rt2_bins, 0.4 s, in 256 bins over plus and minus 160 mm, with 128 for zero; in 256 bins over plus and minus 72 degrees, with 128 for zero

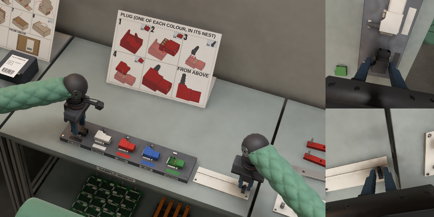R 694 -350 29, 0 0 -100, 0 -100 0, 20. L 698 288 45, 0 1 -100, -100 2 0, 44. Base. Camera -426 -402 1532, 65 21 -73, 36 -93 5

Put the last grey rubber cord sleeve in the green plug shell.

0 127 128 125 128 128 128 255 127 128 129 128 128 128 153 128 128 128
